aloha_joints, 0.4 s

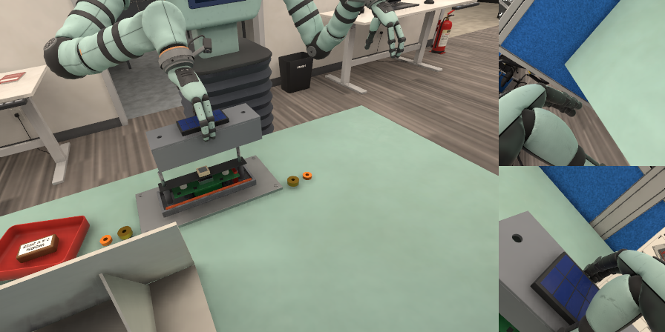R joints 40 48 -36 111 65 -98 81, 503 -206 1026, 0 1 -100, 100 1 0, 71, tips 14 -2 104, 18 81 105, 4 82 105. L joints 17 17 18 128 75 -140 54, 413 328 1055, 0 0 -100, -100 0 0, 81, tips 13 10 103, 18 -89 104, 3 -90 105. Torso joints 358. Base. Camera 1010 -301 1293, -75 27 -60, 40 91 -9
[0.297, 0.297, 0.320, 2.230, 1.302, -2.439, 0.937, 1.00, 0.013, 0.010, 0.103, 0.018, -0.089, 0.104, 0.003, -0.090, 0.105, 0.700, 0.842, -0.632, 1.938, 1.135, -1.719, 1.418, 0.88, 0.014, -0.002, 0.104, 0.018, 0.081, 0.105, 0.004, 0.082, 0.105, 0.358, 0.000, 0.000, 0.000]

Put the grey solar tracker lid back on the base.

[0.297, 0.297, 0.320, 2.230, 1.301, -2.439, 0.937, 1.00, 0.013, 0.010, 0.103, 0.018, -0.089, 0.104, 0.003, -0.090, 0.105, 0.589, 0.838, -0.648, 1.858, 0.980, -1.519, 1.294, 0.70, 0.014, 0.015, 0.105, 0.018, 0.070, 0.106, 0.004, 0.076, 0.105, 0.358, 0.000, 0.000, 0.000]
